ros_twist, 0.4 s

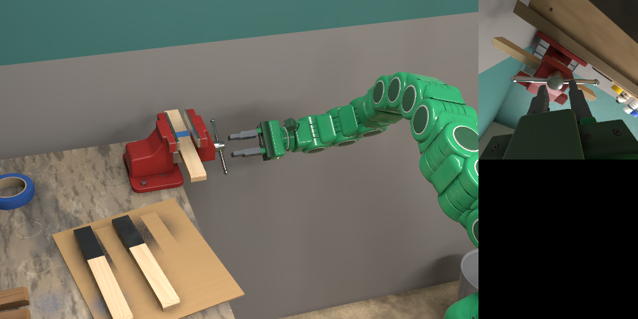R 445 -694 924, 100 -1 0, 1 73 -68, 34. Camera 923 836 2012, -25 -78 -58, -96 29 2

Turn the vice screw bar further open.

twist: {linear: {x: 0.000, y: -0.050, z: 0.029}, angular: {x: 1.81, y: -0.02, z: 0.00}}
gripper: {position: 0.034}
